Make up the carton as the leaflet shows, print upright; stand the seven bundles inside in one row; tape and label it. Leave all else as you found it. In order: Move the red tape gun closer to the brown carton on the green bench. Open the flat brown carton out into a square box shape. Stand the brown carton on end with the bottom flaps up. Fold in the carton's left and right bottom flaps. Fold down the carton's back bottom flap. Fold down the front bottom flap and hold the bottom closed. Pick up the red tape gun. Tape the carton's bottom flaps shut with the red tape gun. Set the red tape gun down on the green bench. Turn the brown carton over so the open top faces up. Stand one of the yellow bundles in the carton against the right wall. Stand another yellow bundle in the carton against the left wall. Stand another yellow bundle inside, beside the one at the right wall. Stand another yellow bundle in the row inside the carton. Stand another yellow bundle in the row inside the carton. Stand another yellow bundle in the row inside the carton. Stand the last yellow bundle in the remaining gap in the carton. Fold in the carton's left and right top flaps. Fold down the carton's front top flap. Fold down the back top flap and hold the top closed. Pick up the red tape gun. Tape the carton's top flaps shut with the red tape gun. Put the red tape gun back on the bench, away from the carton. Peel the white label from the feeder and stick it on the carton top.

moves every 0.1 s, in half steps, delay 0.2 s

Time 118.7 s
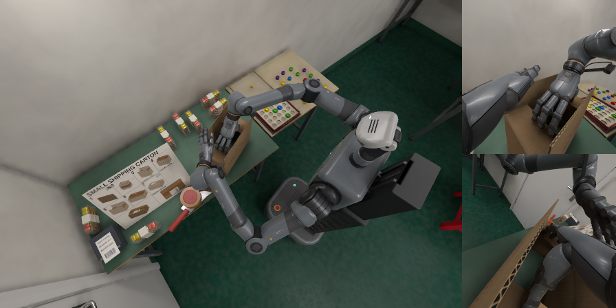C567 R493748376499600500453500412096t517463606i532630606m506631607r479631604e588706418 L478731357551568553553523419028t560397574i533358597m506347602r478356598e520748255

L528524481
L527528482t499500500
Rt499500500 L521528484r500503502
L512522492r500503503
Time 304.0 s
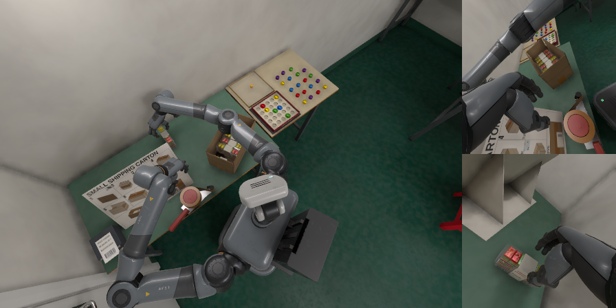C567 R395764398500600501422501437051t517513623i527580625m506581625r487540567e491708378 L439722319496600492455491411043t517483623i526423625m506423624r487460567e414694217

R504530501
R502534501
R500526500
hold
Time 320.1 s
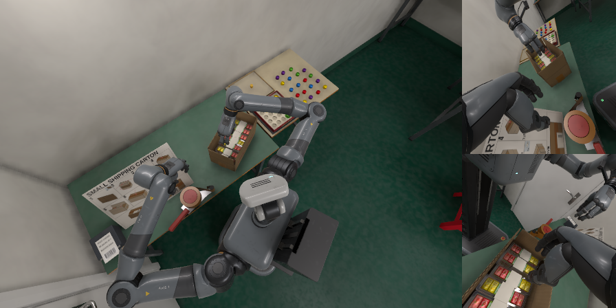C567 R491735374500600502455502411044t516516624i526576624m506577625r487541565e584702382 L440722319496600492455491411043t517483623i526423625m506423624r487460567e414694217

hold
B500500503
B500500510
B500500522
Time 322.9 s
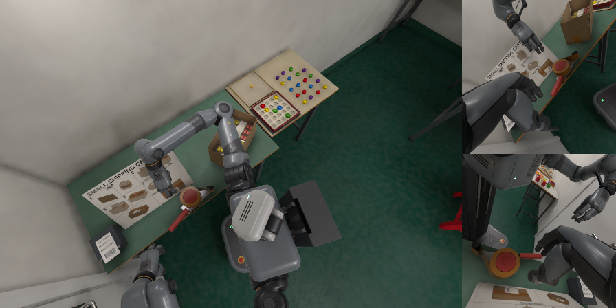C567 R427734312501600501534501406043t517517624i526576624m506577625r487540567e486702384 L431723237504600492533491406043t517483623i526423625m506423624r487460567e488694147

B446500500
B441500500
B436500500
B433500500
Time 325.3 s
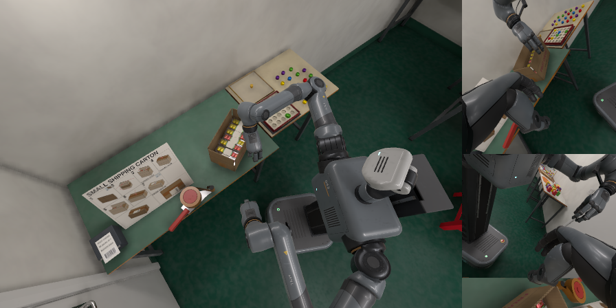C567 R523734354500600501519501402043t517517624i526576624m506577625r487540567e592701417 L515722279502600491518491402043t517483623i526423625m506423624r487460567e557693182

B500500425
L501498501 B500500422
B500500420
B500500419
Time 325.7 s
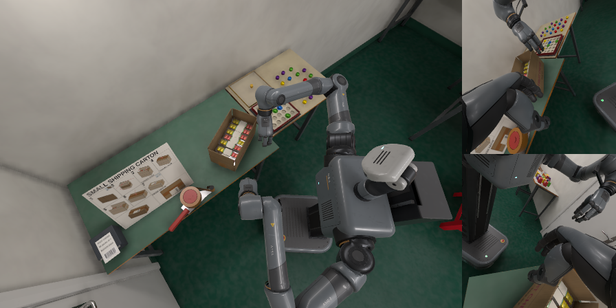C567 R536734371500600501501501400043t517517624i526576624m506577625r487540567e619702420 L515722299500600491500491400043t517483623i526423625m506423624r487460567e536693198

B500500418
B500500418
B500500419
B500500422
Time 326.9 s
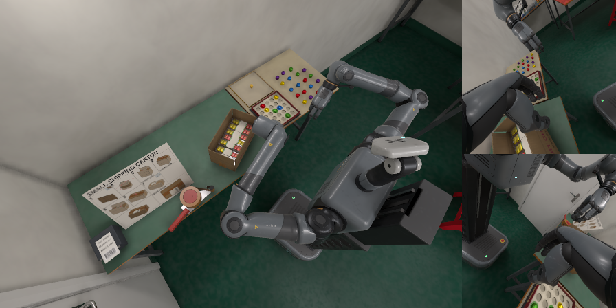C567 R606734407501600500438500422043t517517624i526576624m506577625r487540567e698702396 L544722364495600493437491423043t517483623i526423625m506423624r487460567e497693270

B500500486
L498500498
R498500500
hold
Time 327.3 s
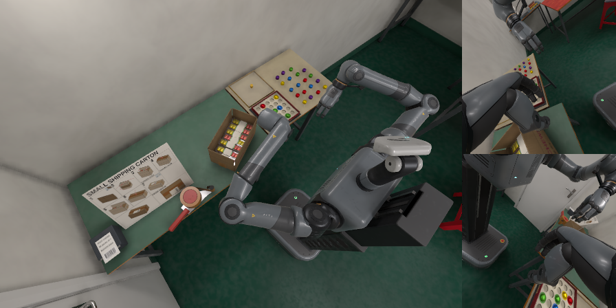C567 R614734408501600500432501427043t517517624i526576624m506577625r487540567e705701390 L549722370494600493432491428043t517483623i526423625m506423624r487460567e496693279

hold
hold
hold
E509498
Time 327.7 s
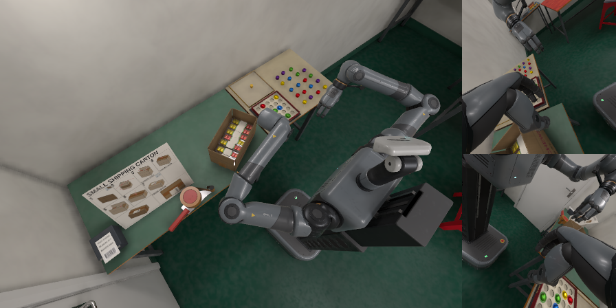C567 R614734408501600500432501427043t517517624i526576624m506577625r487540567e705701390 L549722370494600493432491428043t517483623i526423625m506423624r487460567e495693279

E533495
E566491
E599486
E623482
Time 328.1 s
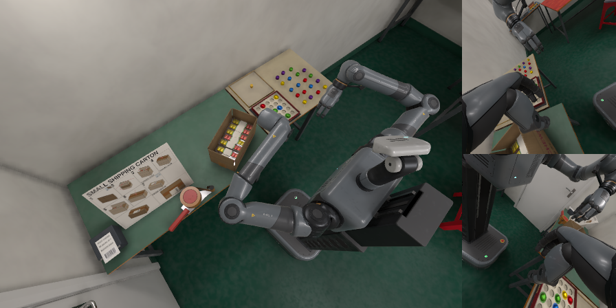C567 R614734408501600500432501427043t517517624i526576624m506577625r487540567e705701390 L549722370494600493432491428043t517483623i526423625m506423624r487460567e495693279

E633481
E627482
E607485
E574489
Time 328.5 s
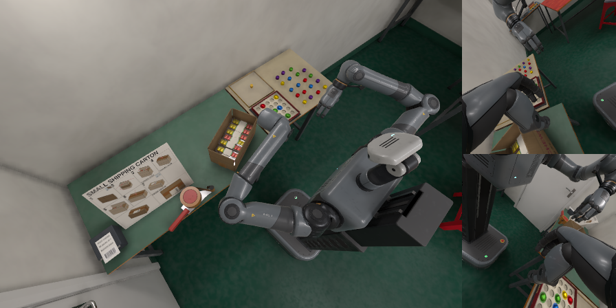C567 R614734408501600500432501427043t517517624i526576624m506577625r487540567e705701390 L549722370494600493432491428043t517483623i526423625m506423624r487460567e495693279

hold
hold
hold
hold
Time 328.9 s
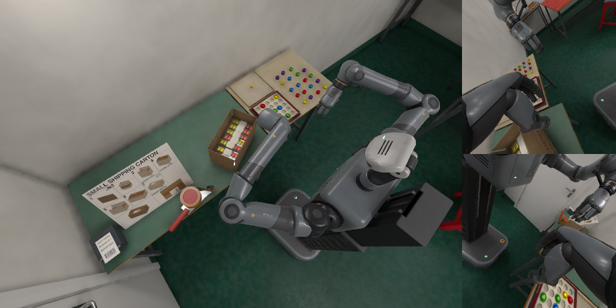C567 R614734408501600500432501427043t517517624i526576624m506577625r487540567e705701390 L549722370494600493432491428043t517483623i526423625m506423624r487460567e495693279

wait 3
Lt500501500i500498500
Lt500508501i501491501m500509497
Lt500518501i502481501m500525481
Lt500525499i502476499m500532461
Lt500523498i502482498m500521461
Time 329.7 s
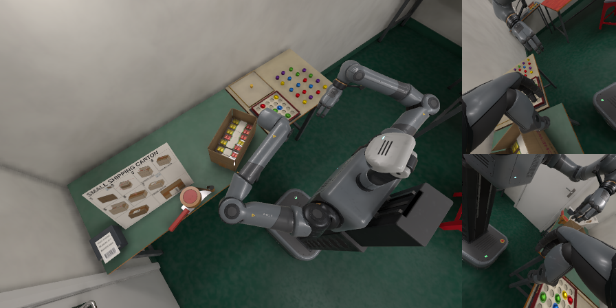C567 R614734408501600500432501427043t517517624i526576624m506577625r487540567e705701390 L549722370494600493432491428045t517484623i526421625m506425624r487460567e495693279

Li501489498m500508471
Lm500502489
Lm500501494
Lm500501497
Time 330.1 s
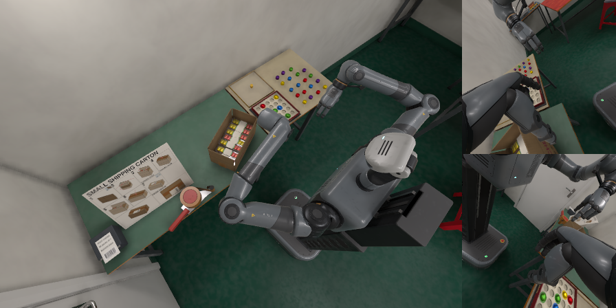C567 R614734408501600500432501427043t517517624i526576624m506577625r487540567e705701390 L549722370494600493432491428069t517511622i529396624m506455582r487460567e495693279

Re498510504 Lm500500497
Re499526506
Re495542506
Re489546508
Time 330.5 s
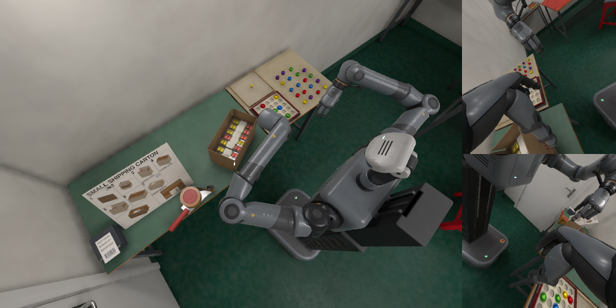C567 R614734408501600500432501427043t517517624i526576624m506577625r487540567e705702390 L549722370494600494432491428070t517513622i529396624m506456576r487460567e495693279

hold
R499500498
hold
hold
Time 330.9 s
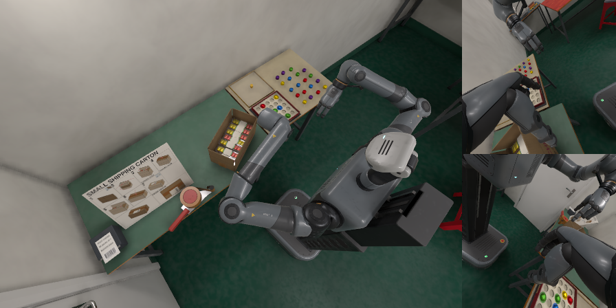C567 R614734408501600500432501427043t517517624i526576624m506577625r487540567e703710391 L549722370494600494432491428070t517513622i529396624m506456575r487460567e495693279

hold
hold
R461500501494496505500 L466508495500474500500t500490502i499504501
R423500499489494508500 L435516488498446501500t500485502i499509501
R411498501489494508500 L421520483498440501500t500483501i499511500
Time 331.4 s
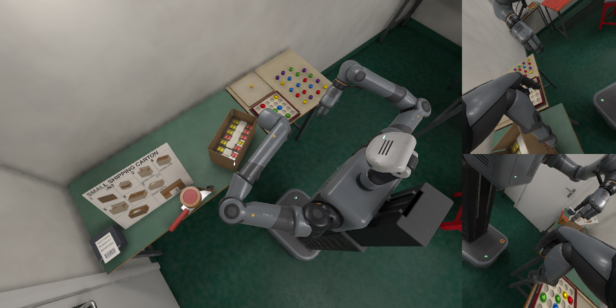C567 R614734408501600500432501427043t517517624i526576624m506577625r487540567e703710391 L549722370494600493432491428070t517513622i529396624m506456575r487460567e495693279

R418498500489496508500e445494547 L424518484500444500500t500488500i499507499
R420500502488496511500e437550549 L424516481501444502500t500490500
R414502501487494512500 L422516478501440504500t500492500i500505499
R408500500487492512500 L417516474501438504500t500492500i499510500
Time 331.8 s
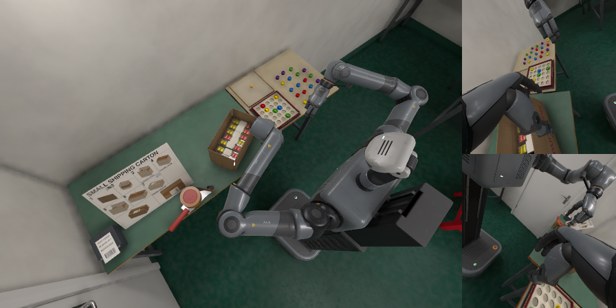C567 R599733408496600493435492424043t517517624i526576624m506577625r487540567e693701401 L536725367497600491461490408048t517497624i528408627m506456575r487460567e495692266

R403500496487492509500 L410516469501438504500t500496500i499511500
R403500496487494509500 L411518466502438503500i499509500
R404500498488494511500 L414520467502438503500t500499500
R408500500488494511500 L416520467504440505500
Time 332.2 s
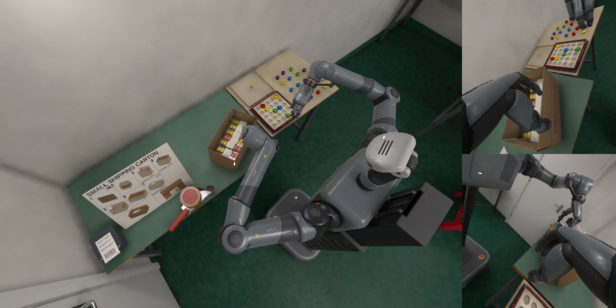C567 R578734408489597481440478423043t517517624i526576624m506577625r487540567e675714411 L516729361499600491512491401033t517487624i527418625m506456575r487460567e497690254

R408502500487494512500 L416520467504438505500t500498500e510494473
R407502498487494512500 L418524466504438505500t500499500i500504500
R406500500488494511500 L419526467506436505500t500494499i499508498m500500498r500500498
R408500500487496509500 L425534468506436505500t500498500i500502500m500501500r500499500
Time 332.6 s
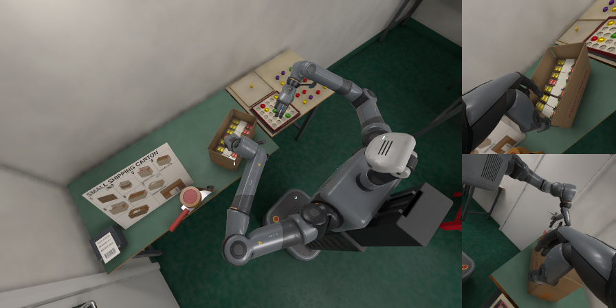C567 R560734407484595472446468423043t517517624i526576624m506577625r487540567e655722415 L499733355500600493550493414030t517486624i526423625m506456575r487460567e499690246

R408502500487494509500e409498490 L433538472508436504500t499500500i500497500m500500501r500500501
R407502501488494511500e405490485 L451550484507448502500t500502500m500500501r500500501
R407500501488496511500 L470564497504464502500
R410500502488496511500 L487552502501480502500
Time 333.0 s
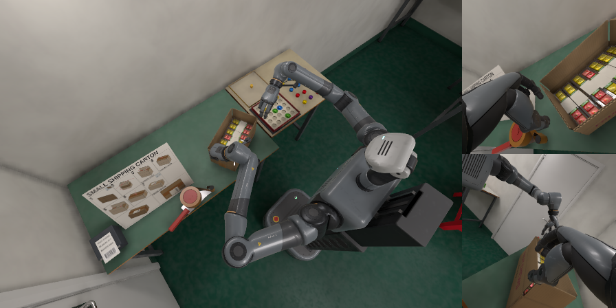C567 R539734407479589461452455425043t517517624i526576624m506577625r487540567e634724414 L482740348500600497585499447024t517482623i526428625m506457574r487460566e500692244

R410500502488494511500 L497524502501492502500
R433500500491496509500
R469500498
hold
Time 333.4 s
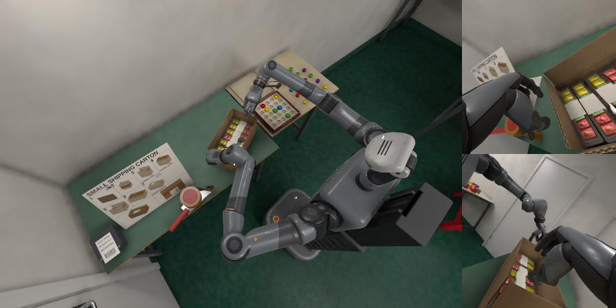C567 R516734407474582450460443428043t517517624i526576624m506577625r487540567e611718407 L476751348499600500595501469028t517484623i526423625m506456575r487460567e498697247

hold
hold
R500500500
hold
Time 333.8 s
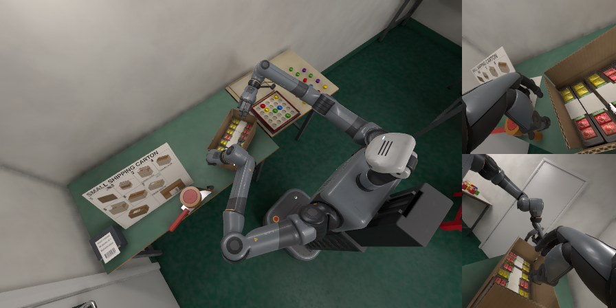C567 R513734407472581449462442428043t517517624i526576624m506577625r487540567e606716405 L477751347499600500595501469028t517484623i526423625m506456575r487460567e498697247

Rt500494501i501509500m500503500r500500501
Rt500476500i503527497m500517499r500501513
Rt500459492i504543488m500537493r499526541
Rt501458485i504541484m500545486r495562546
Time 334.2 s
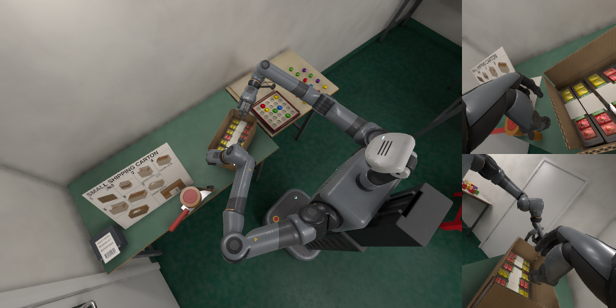C567 R512734406472581449462442428045t516516624i526578624m506577625r487540567e606716405 L476751347499600500595501469028t517484623i526423625m506456575r487460567e498697247

Rt501468483i503526487m500538484r493588522
Ri502514491
Rt500492493m500509494
Rr499511494
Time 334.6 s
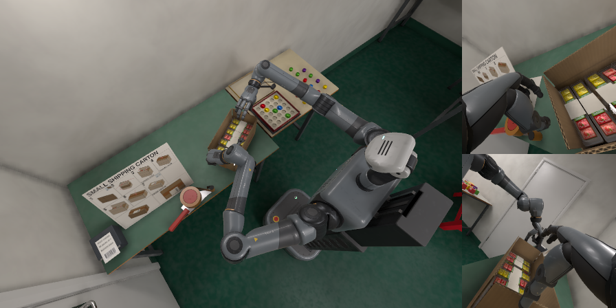C567 R512734407472581449462442428096t517475616i531621613m506616617r485576614e606716405 L476751348499600500595501469028t517484623i526423625m506456575r487460567e498697247

hold
R498504497
R489528481498498501500 L504500502
R480550465 L508500507500498500500
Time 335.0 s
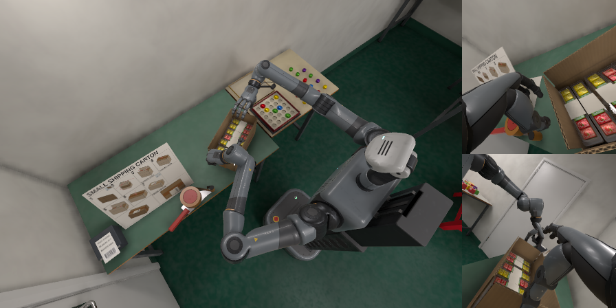C567 R513734407472581449462442428096t517463606i532629607m506631608r480630604e606716405 L476751348499600500595501469028t517484623i526423625m506456575r487460567e498697247

R478540464 L509500516
R482514469502500499500 L511500522
R488506469505500496500 L514500527
R490508465508500497500 L516502528
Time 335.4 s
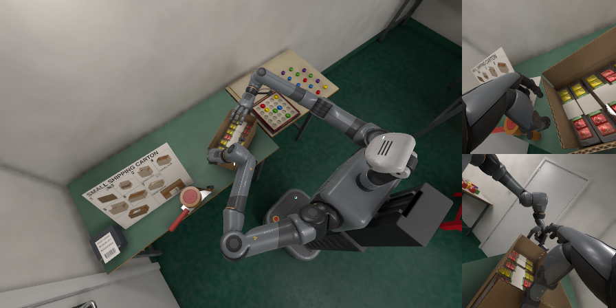C567 R509741401472581448463441429096t517463606i532630607m506631608r480631604e604720402 L478751349499600500595501469028t517484623i526423625m506456575r487460567e497698249

R490512465508500497500e507508502 L514504527
R490514465508500497500 L513508525
R492518466509500496500 L513512525
R494522468509500496500 L513516525e496506525
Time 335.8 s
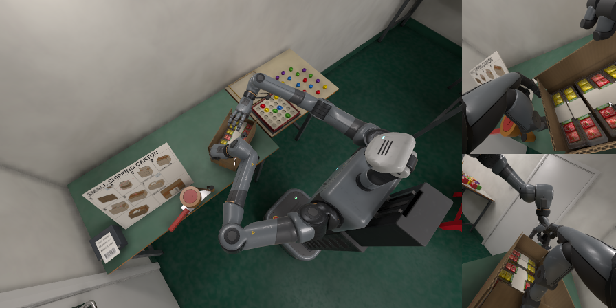C567 R507743395475584452461446426096t516463606i532630607m506631608r480631604e605721402 L481751355499600500595501470028t516484623i526423625m506456575r487460567e496701255

R493526470510500493500 L514520522
R494530475512500493500 L513524521
R494536475516500491500t503500501 L511526519
R495540476517500490500 L509528516t501501501
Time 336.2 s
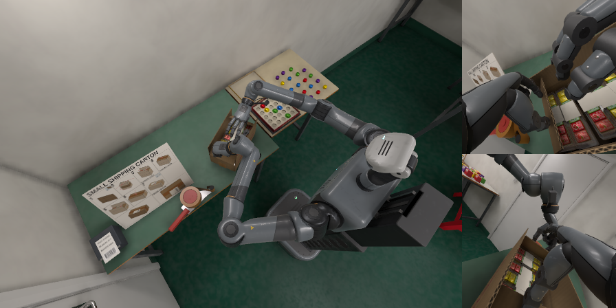C567 R505747389478588458459453422096t515463606i532630607m506631608r480631604e605723402 L483753359499600500595501470028t517484623i526423625m506456575r487460567e495702260

R493540480517502490500 L508528511
R493542483517502490500t503500500 L505530506
R493542488517500490500 L502530503
R497542492520500490500t503500500 L501528502
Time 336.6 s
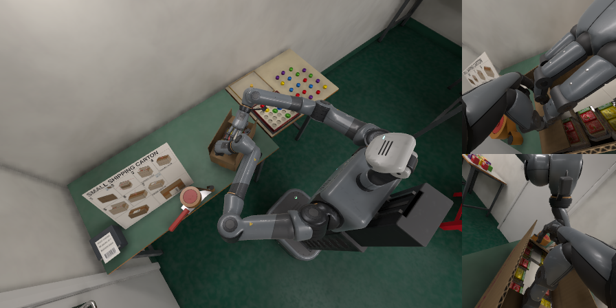C567 R504754385485594471457467416096t516463606i532630607m506631608r480631604e604723401 L485757363499600500595501470027t516483623i526423625m506456575r487460567e495705264

R496540495522502489500t503500500 L501522502t500502500
R498534497523502488500
R499528498520502490500i500502498e489486498
R499522498516502491500
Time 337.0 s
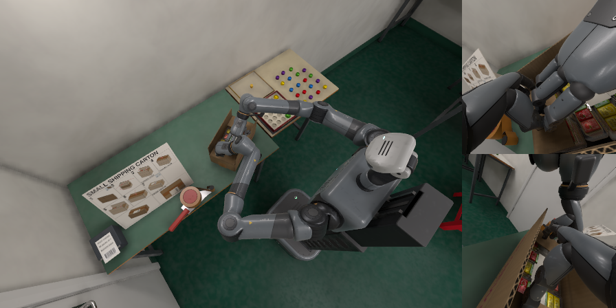C567 R503763383494599488455486412096t517463606i532628608m506631608r480631604e601722399 L485762364499600500595501469027t517483624i526423625m506456575r487460567e495708265

R500512500508502494500 Lt501502500
hold
R500506500500500500500
Rt501500500
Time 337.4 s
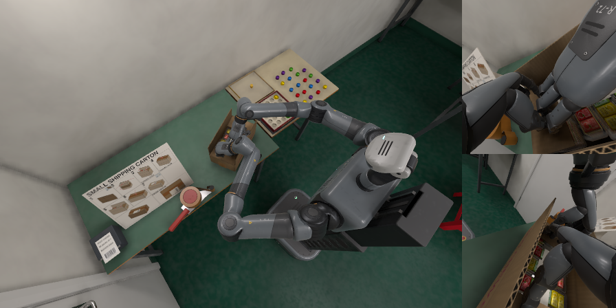C567 R503767383500600500454500411096t518463606i532630606m506631607r480631604e599720398 L485763364499600500595501469028t517484624i526423625m506456575r487460567e495708265

Ri500501500
L500494500
L497460492
Rt500501500 L493424488502502499500
Ri500499500 L495424486509508496500t500499500
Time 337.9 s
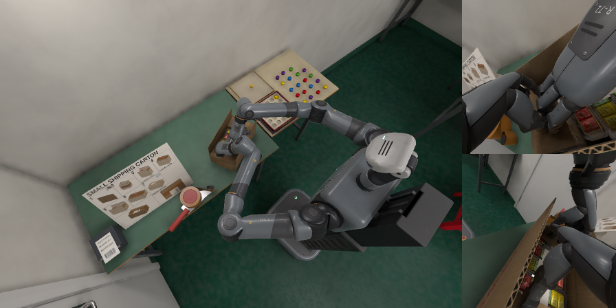C567 R503767383500600500454500411096t518463606i532630606m506631607r480631604e599720398 L485763364499600500595501469028t517485624i526423625m506456575r487460567e495708265

Re500502500 L500444490519516491500t499499500e507466445
Rm500500501 L500466493527524490500e514474431
Rt499500500 L499480496535528487500e521480423
L502488496537530486500e525480425
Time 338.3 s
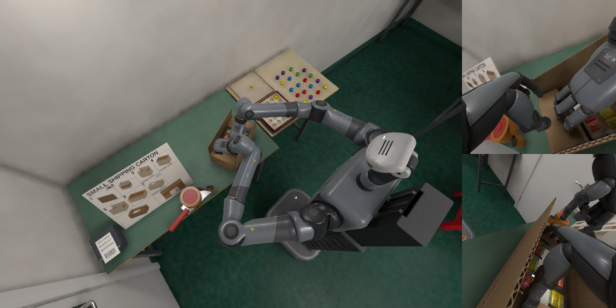C567 R503767383500600500454500411096t518463606i532630606m506631607r480631604e599720398 L485748361502600507593500463029t517485624i526423625m506456575r487460567e496701257

L502490496537532486500
R501504502 L503490498537532483500
L502492499537532483500
L500492500538532484500
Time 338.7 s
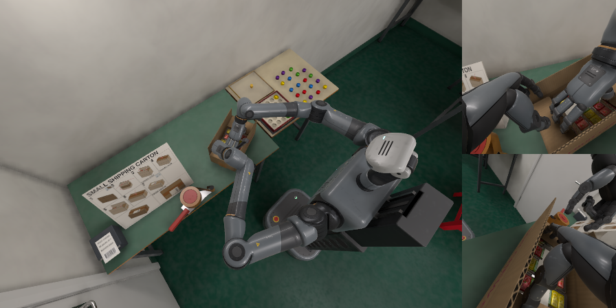C567 R503767383500600500453500411096t517463606i532629606m506631608r480631604e599720398 L486744361516594531583504444028t517484624i526423625m506456575r487460567e500696241

L502492499537530486500
L500494497531524488500
L497496500523518491500
L498496501519516491500
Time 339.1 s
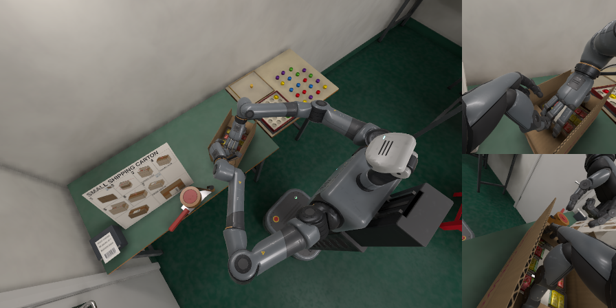C567 R503767383500600500453500412096t517463606i532629606m506632608r480631604e599720398 L488742362536580548568513428028t517484624i526423625m506456575r487460567e505693233

Rm500499500 L501496502517514493500
L504496502511510495500
L503500500
hold
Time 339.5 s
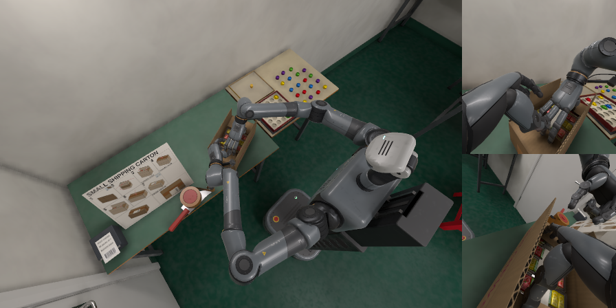C567 R503767383500600500453500412096t517463606i532629606m506632607r480631604e599720398 L488740362547569555560520423028t517484624i526423625m506456575r487460567e505692233

hold
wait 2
Rm500498501 L498502501
hold
Rm500498502
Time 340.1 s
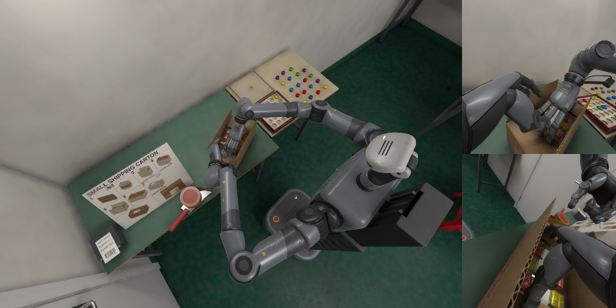C567 R503767383500600500453500412096t517463606i532629606m506632607r480631604e599720398 L488740362549568555559521422028t517484624i526423625m506456575r487460567e505693233

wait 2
Lt501499500i500499500
Lt518490500i501489500m500500508r500500502
Lt544470492i503468495m500486534r500499519
Lt553448476i505450484m500441549r498470548
Lt535435460i506447473m500398523r494418543
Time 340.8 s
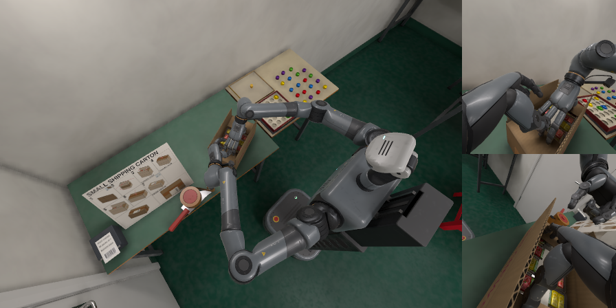C567 R503767383500600500453500412096t517463606i532629606m506631607r480631604e599720398 L488740362549568555559521422028t520483624i526421625m506456576r487460567e504693233

Lt499436456i504468480m500408497r491400511
Lt487460471i502486488m500447480r493423483
Lt487482488i501494493
Lt492494497m500492492r499490491
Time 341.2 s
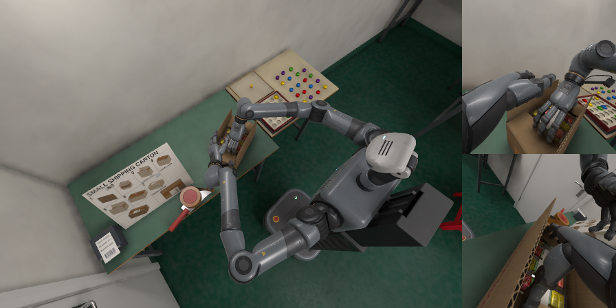C567 R503767383500600500453500412096t517463606i532629606m506631607r480631604e599720398 L488740362549568555559521422035t575417588i533364603m506366618r482391619e504693233

L500506500
L500524500500498500500t499499499
L500542500
L500544500500498500500t500500499
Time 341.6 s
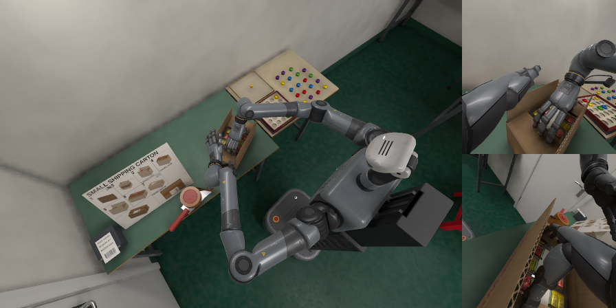C567 R503767383500600500453500412096t517463606i532629606m506631607r480631604e599720398 L488741362549568555559521422028t560398575i533358597m506348603r478356597e504694233

L500534500t498499500
L506524495
L514516492
Rm500497501 L523514488
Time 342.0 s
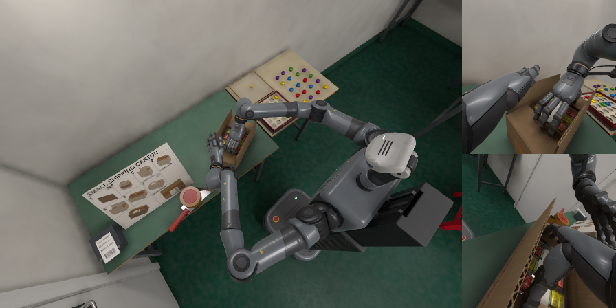C567 R503767383500600500453500411096t517463606i532629606m506631607r480631604e599720398 L488749362548568556560521423028t559397574i533358596m506347602r478356597e504696234

L527514486t501500500
Re499502498 L527514486r500502502e509498486
Rm500498502 L528516487r500502503e509520481
L532522486t498499500r501505506e511540477
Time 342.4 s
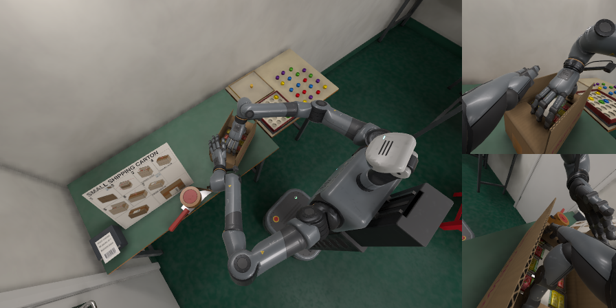C567 R503767383500600500453500412096t517463606i532629606m506631607r480631604e599720398 L492751360547568556559522423028t559397574i533358596m506347602r478353593e505694232

L534526485t499500500r501506508e513546473
L526524488r501508510e511538477
Lr501507510e505520489
Lr501507509
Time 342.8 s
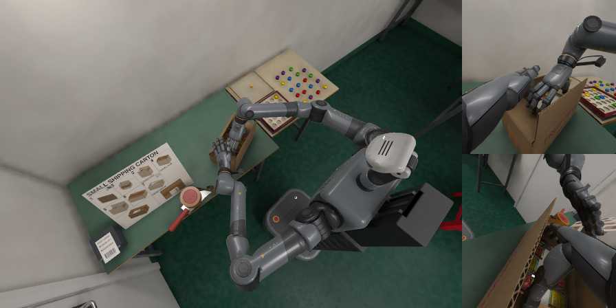C567 R503767383500600500453500411096t517463606i532629606m506631608r480631604e599720398 L498753357547568556559523423028t559397574i533358596m506347602r478351591e507700228

Rm500498501
L506510501496500495500t499499500r501508509
R500502503
R505486511t501501501
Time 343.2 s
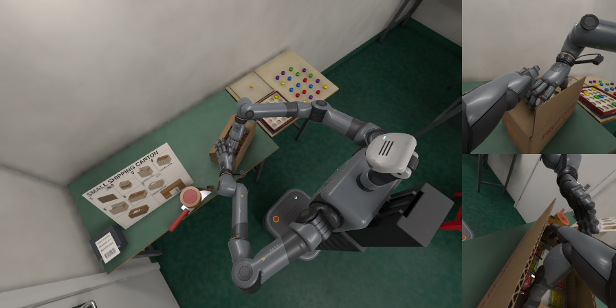C567 R503767382500600500453500411096t517463606i532629606m506631608r480631604e599720398 L499754356546568557560524423028t559397574i533358596m506347602r478354595e508703226

R510468520
R513460528 Lt501500500
R512458526m500501499 L507512502
R514458527t500499499m500502499 L512518499
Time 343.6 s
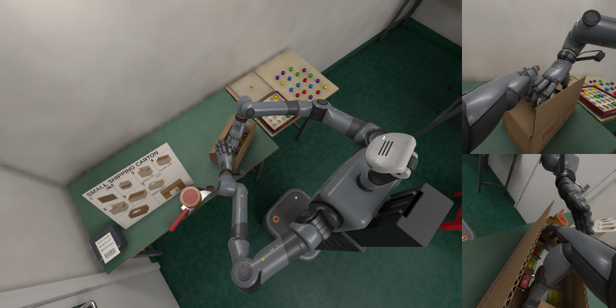C567 R504764384500600500454500411096t517463606i532629606m506629608r480631604e600718399 L499754356546568557559523423028t558397574i533358596m506347602r478356597e508703226

R517458530 L519524496497500492500
R519458533 L522526493493500483500
R519460533 L521522495487500475500t498499500
R520462535 L513506501479494468500
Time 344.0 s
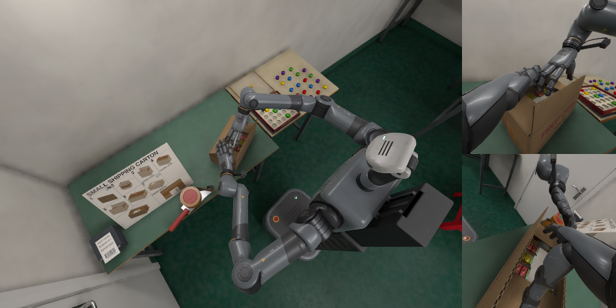C567 R508755390500600500454500411096t517463606i532629606m506631608r480631604e602715402 L500755356546568557560524423029t560398574i533358596m506347602r478356597e509706225

R520462535 L510492507473490463500e488464524
R522462533 L510488510468490459500t500501500e488490521
R521460532 L508486514465490459500t501501500e485502523
R519460533 L503486518463490460500t499500500e481508531
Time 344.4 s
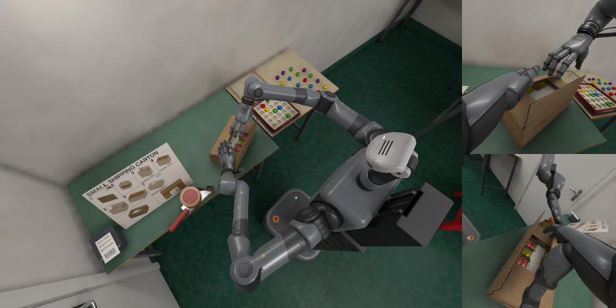C567 R512746398500600500454500411096t517463606i532629606m506631608r480631604e606711405 L502755356556565551565503424028t559397574i533358596m506347602r478356597e507696229

R518464531 L500488517466490463500
R511480519 L503496508480494475500
L506504501491498487500
Lr501506506
